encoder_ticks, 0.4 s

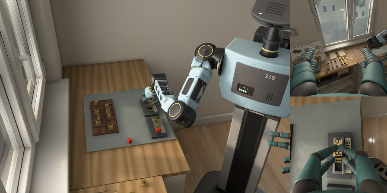R joints 56 -6 120 131 -38 -63 91, 34 -548 65, -27 -39 -88, -70 70 -10, 0, tips 19 -7 130, 19 6 130, -19 18 131, -19 -17 131. L joints -4 19 22 139 -86 75 -136, 406 152 378, 47 -88 -7, -88 -46 -14, 112, tips 19 66 131, 19 -66 131, -19 -66 131, -19 66 131. Torso joints 703. Base. Camera 1164 156 1039, -68 -44 -58, -54 84 0
2688,1978,3419,3544,1617,1332,3081,0,19,-7,130,19,6,130,-19,18,131,-19,-17,131,2002,2259,2299,3625,1069,2896,503,112,19,66,131,19,-66,131,-19,-66,131,-19,66,131,703,0,0,2048

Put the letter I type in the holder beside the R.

2698,1976,3397,3499,1506,1387,3137,0,19,-6,130,19,3,129,-19,12,130,-19,-11,129,2002,2259,2299,3625,1070,2896,503,112,19,66,131,19,-66,131,-19,-66,131,-19,66,131,703,0,0,2048
